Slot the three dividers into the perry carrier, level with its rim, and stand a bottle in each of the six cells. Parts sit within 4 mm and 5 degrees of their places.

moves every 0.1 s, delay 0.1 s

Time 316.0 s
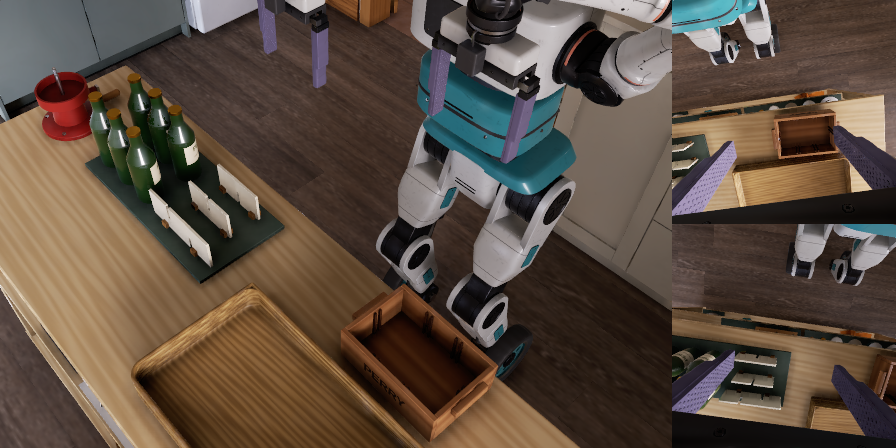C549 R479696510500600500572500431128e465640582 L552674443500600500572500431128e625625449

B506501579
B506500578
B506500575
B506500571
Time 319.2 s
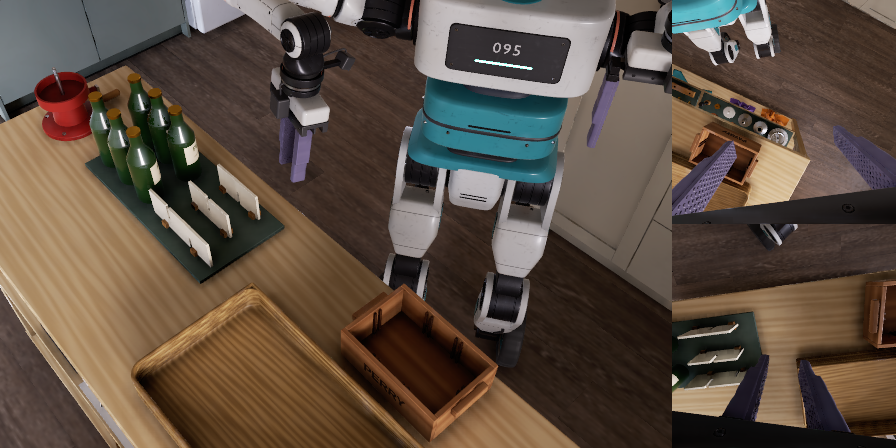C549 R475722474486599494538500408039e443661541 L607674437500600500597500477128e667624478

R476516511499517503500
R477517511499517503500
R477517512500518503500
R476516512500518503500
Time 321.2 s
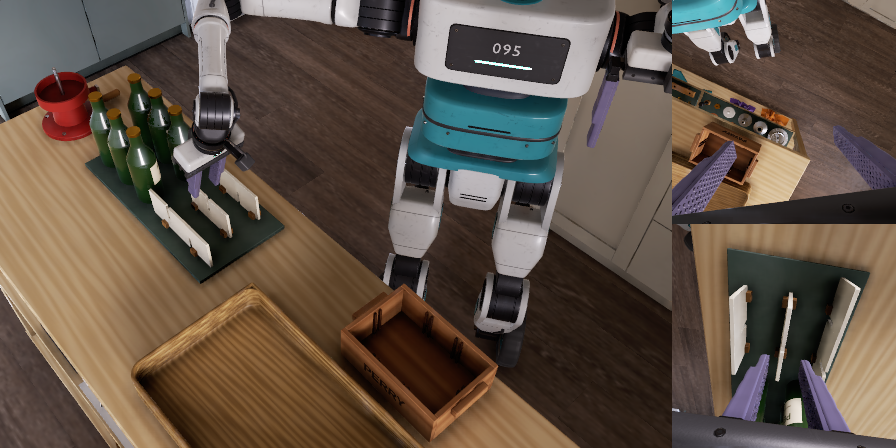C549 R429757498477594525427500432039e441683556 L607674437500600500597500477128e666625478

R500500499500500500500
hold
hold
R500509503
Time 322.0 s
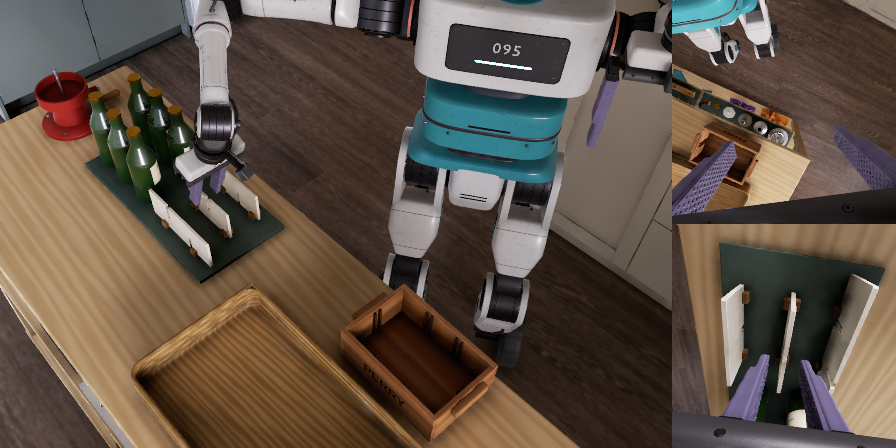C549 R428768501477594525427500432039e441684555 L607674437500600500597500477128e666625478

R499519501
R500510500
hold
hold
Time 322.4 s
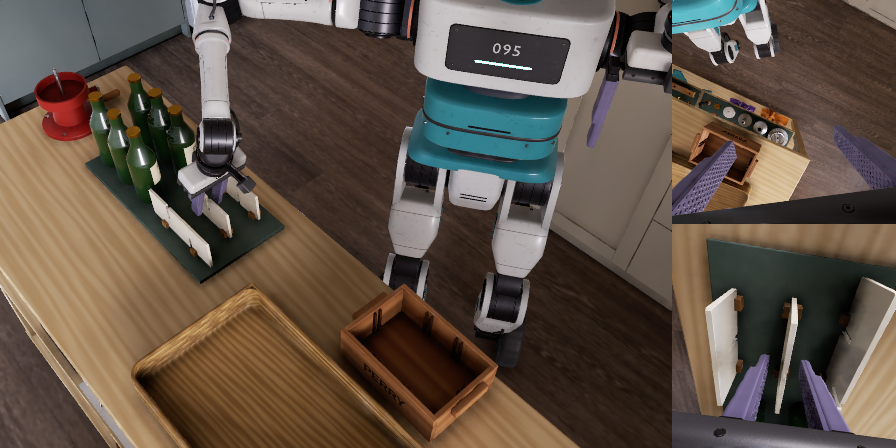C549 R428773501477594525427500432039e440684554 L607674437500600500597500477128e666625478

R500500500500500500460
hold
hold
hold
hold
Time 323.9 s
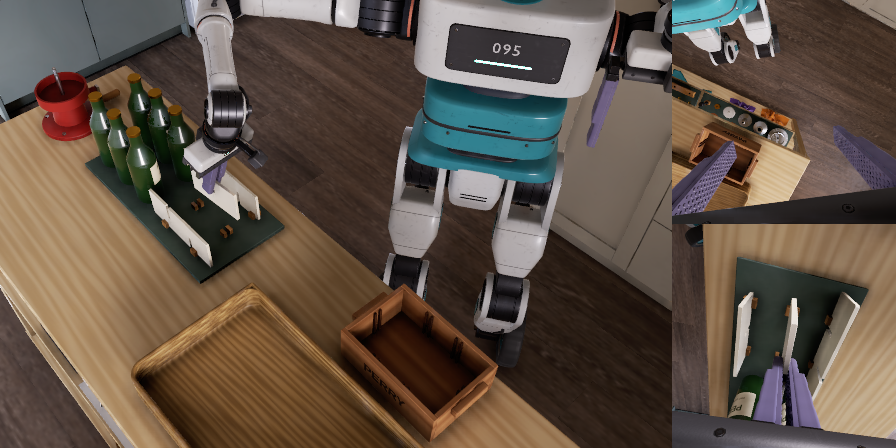C549 R437752492473594522436500423005e440680551 L607674437500600500597500477128e666625478

R537491464500485500500e500488462
R539497463500484499500e503487458
R539499463499483499500e506485459
R539500463499483499500e509487458
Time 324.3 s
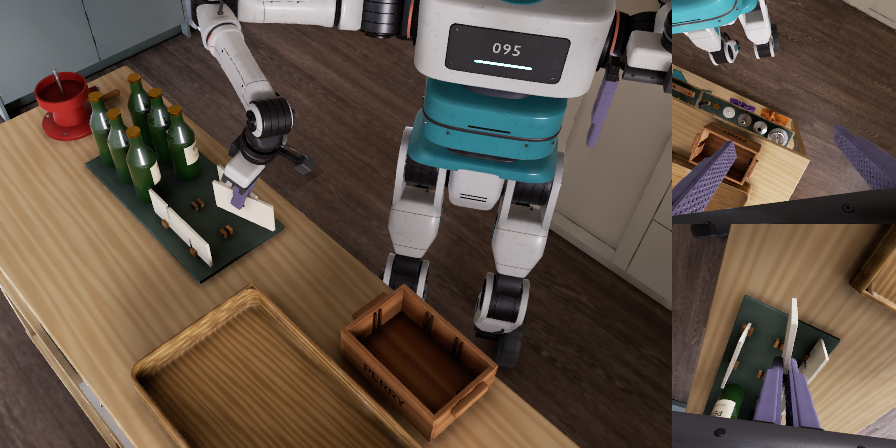C549 R454749476469594515457500410005e442674532 L607674437500600500597500477128e666625478

R539500463500484500500
R539500463500484500500
R539500462499484499500
R539500462499484499500
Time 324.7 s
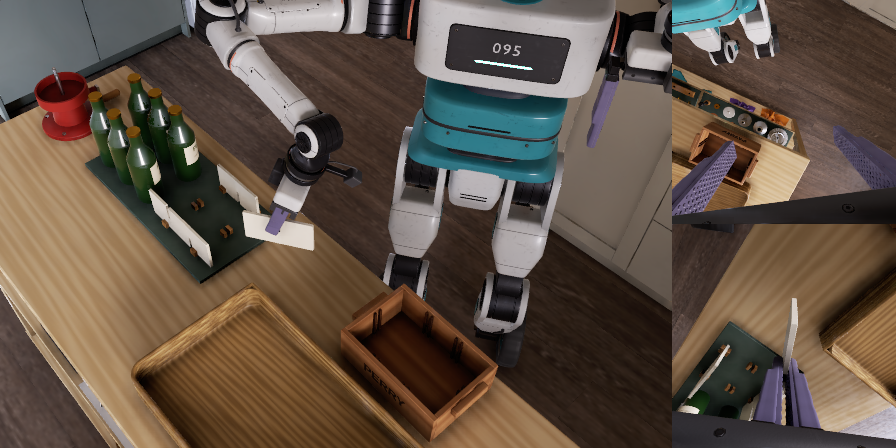C549 R472749460466594507480500402005e449670512 L607674437500600500597500477128e666625478

R540500462499483499500
R540500463500483500500e526495462
R540500463500484500500e528496464
R540500462499484500500e529499467
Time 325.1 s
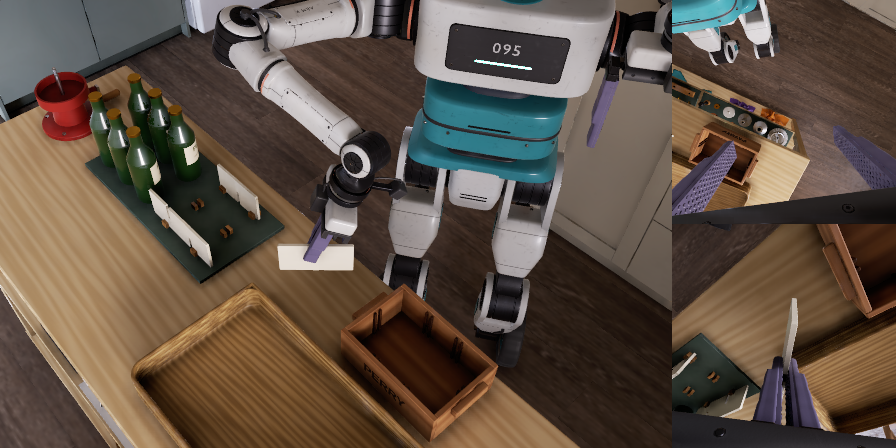C549 R490749443465594499506501400005e460669495 L607674437500600500597500477128e666624478

R539500462499483500500e530500470
R539500463499483499500e531500473
R540500463499484499500
R540499462499484500500
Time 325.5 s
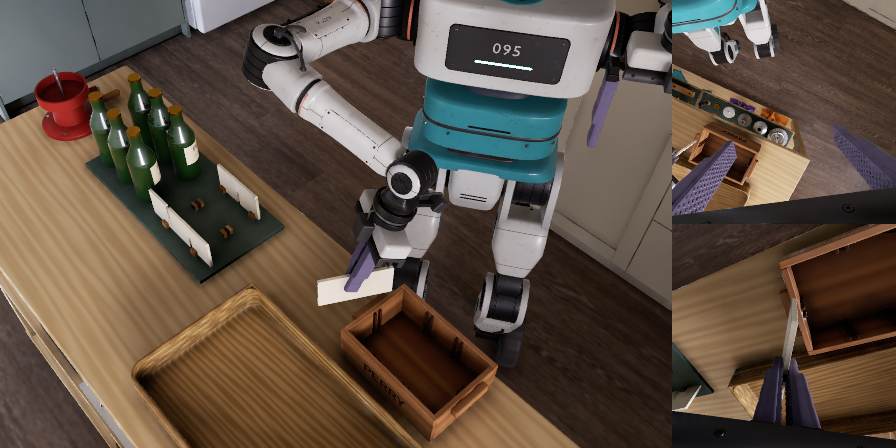C549 R507750427467594490530500405005e475669482 L607674437500600500597500477128e666625478

R540499462499483500500
R540500463499483500500
R539501464499484500500
R537503467500485500500
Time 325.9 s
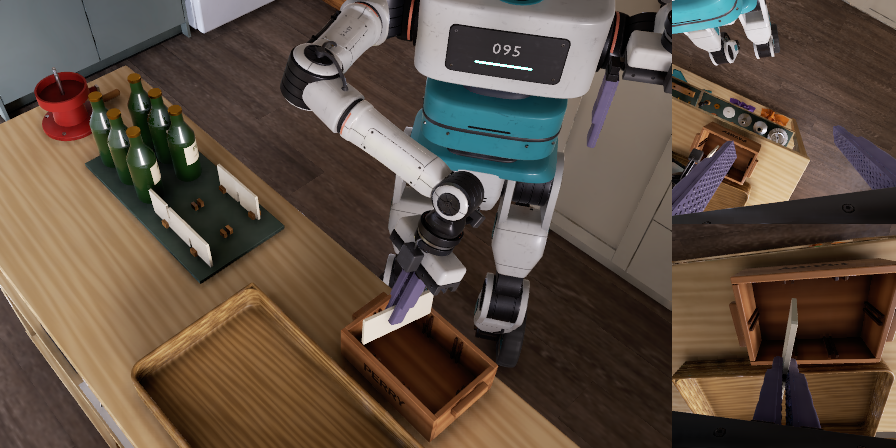C549 R525749411470594482553501415005e491672473 L607674437500600500597500477128e666625478

R532505471499487500500
R522509479499491499500
R513511487499494499500
R505507494
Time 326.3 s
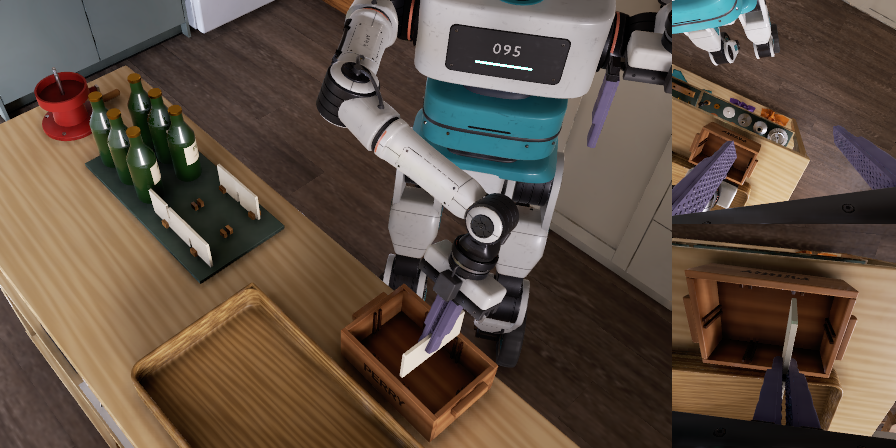C549 R536753401474594478565500424005e502676470 L607674437500600500597500477128e666625478

hold
hold
hold
hold
R500500500
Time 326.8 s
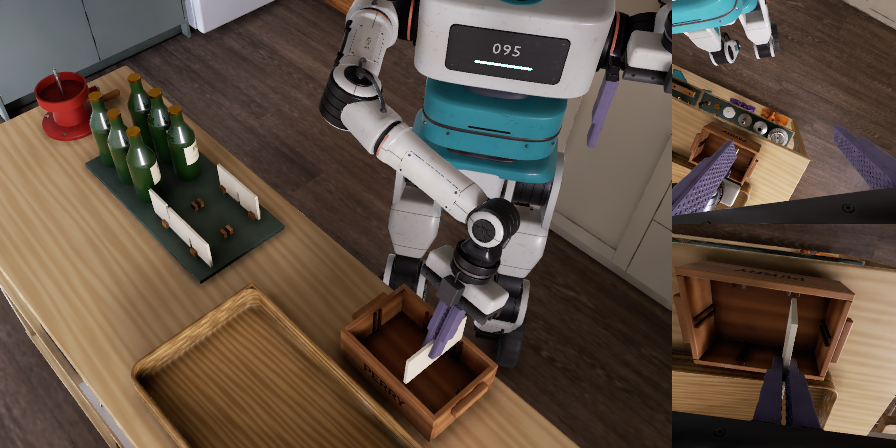C549 R536754401474594477566500424005e502676470 L607674437500600500597500477128e666625478

R500501500
R501503501
R501505502
R500506502
R500506501
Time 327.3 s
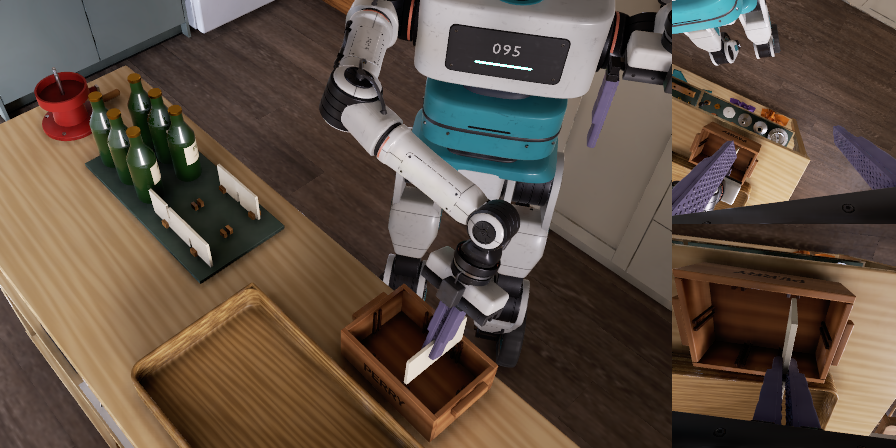C549 R537756401474594477566500424005e502677469 L607674437500600500597500477128e666625478

R500505500
R500505500
R500506500
hold
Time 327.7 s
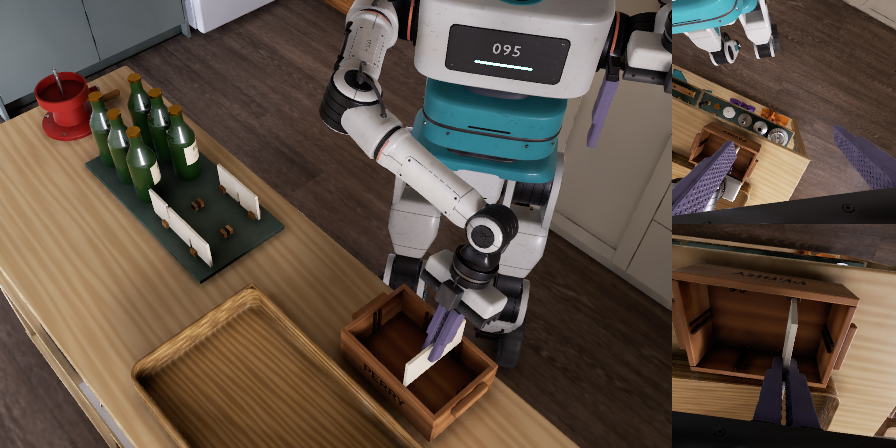C549 R537758401474594477566500424005e503679469 L607674437500600500597500477128e666625478

R500502500
hold
R500500500
hold
R500503500
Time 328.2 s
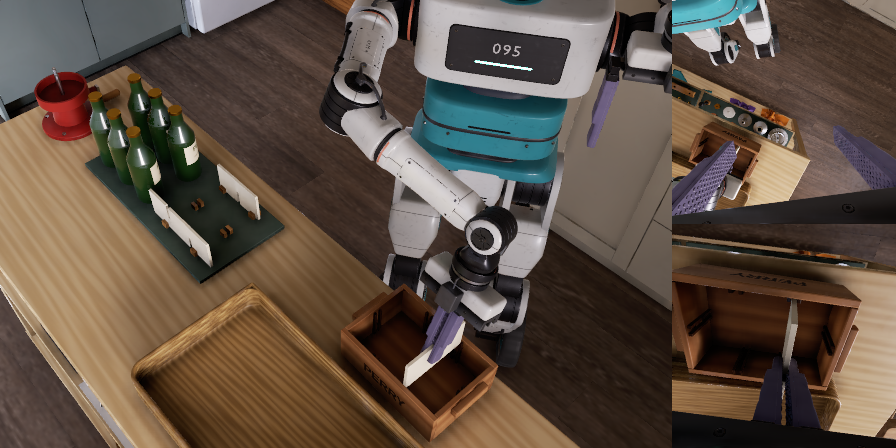C549 R537759401474594477566500424005e503679469 L607674437500600500597500477128e666625478

R500510500
R500517500
R500521500
R500522500
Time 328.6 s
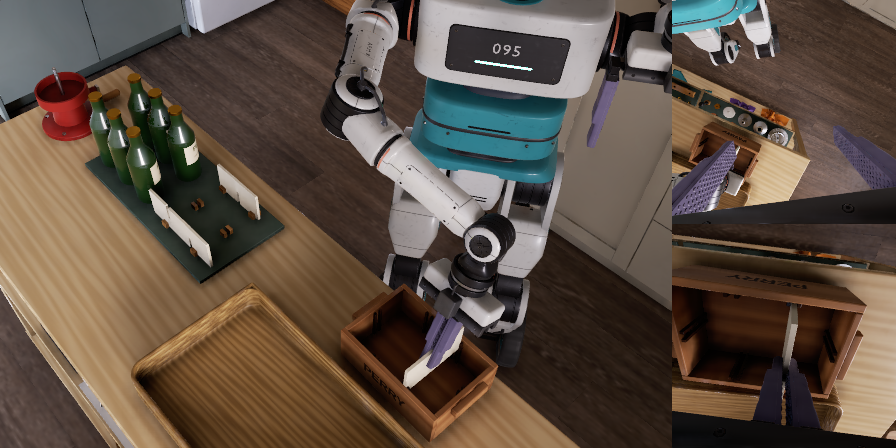C549 R537765402474594477566500424005e503683469 L607674437500600500597500477128e666625478

R500520500
R500516500
R501512500
R500508500500500500535
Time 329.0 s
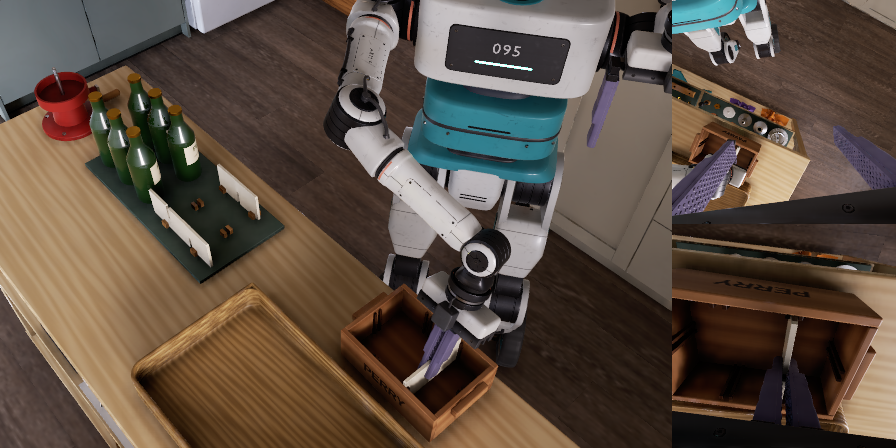C549 R537773401474594477566500424005e505687469 L607674437500600500597500477128e666625478

hold
R500500500
hold
hold
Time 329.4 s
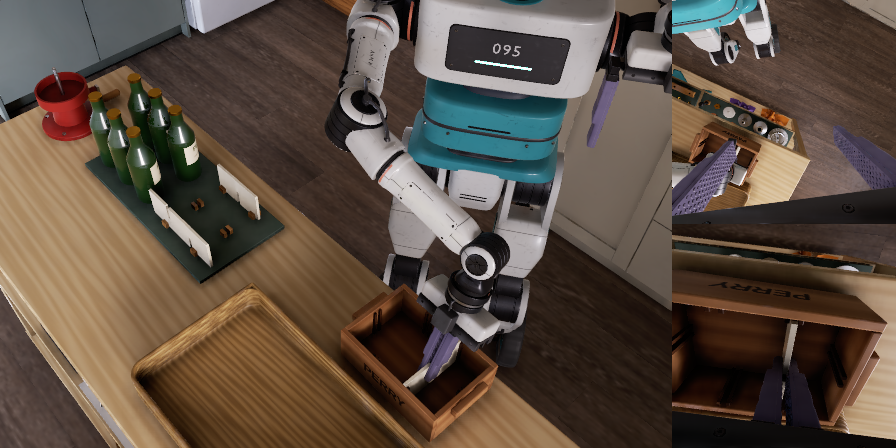C549 R537773401474594477566500424024e505687469 L607674437500600500597500477128e666625478

hold
hold
hold
hold
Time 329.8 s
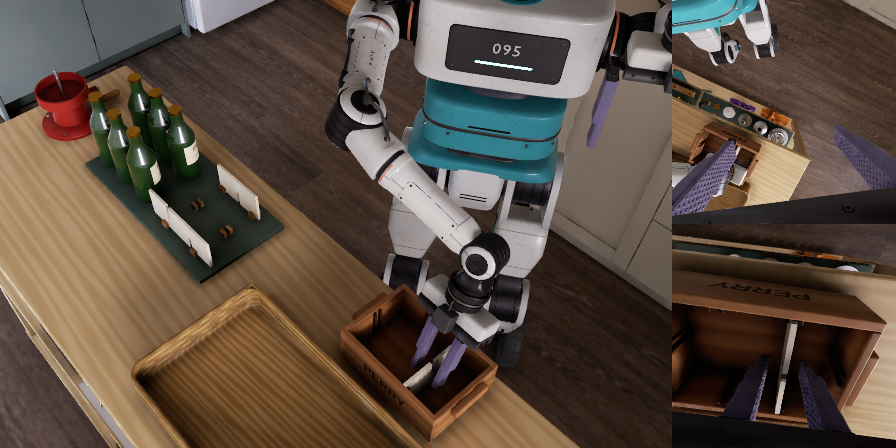C549 R537773401474594477566500424040e505687469 L607674437500600500597500477128e666625478

hold
hold
hold
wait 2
R500490500
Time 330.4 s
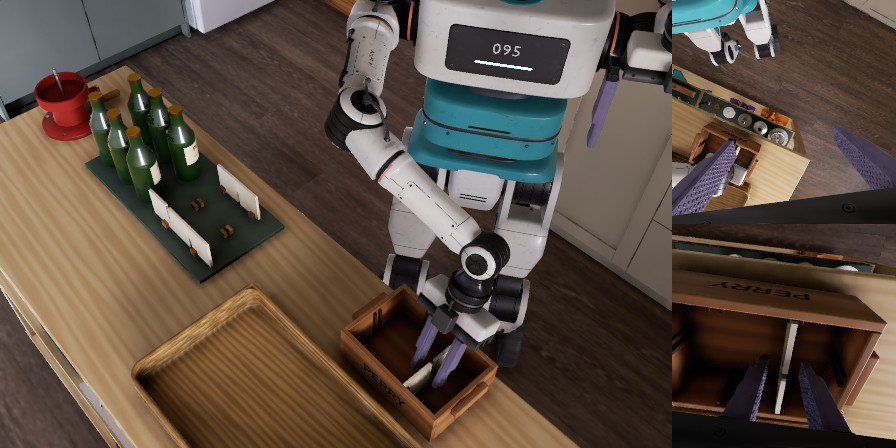C549 R537773401474594477566500424040e505687469 L607674437500600500597500477128e666625478

R500477500
R498464501
R495458504501502499500
R481466514502507498500
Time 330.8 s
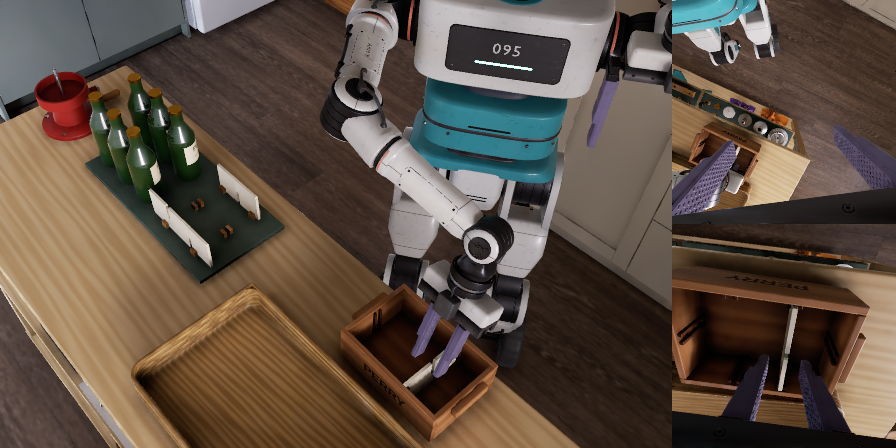C549 R536759402474594477565499424040e501679470 L607674437500600500597500477128e666625478

R468481524503512496500
R460492530504515494500
R458498531505516494500
R458501532504516494500
